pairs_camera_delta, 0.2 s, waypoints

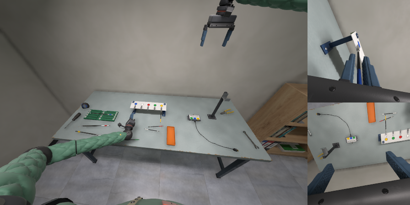R 328 -324 566, 0 74 67, -100 -3 3, 110. L -213 122 1000, 3 -70 71, 54 -59 -60, 16. Camera 880, 0 -74 -67

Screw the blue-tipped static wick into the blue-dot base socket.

R: position x=+1 y=+0 z=+0 rotation rx=+0.1 ry=+0.0 rz=+0.0 | L: position x=+1 y=+1 z=+0 rotation rx=-3.1 ry=+19.2 rz=-21.4
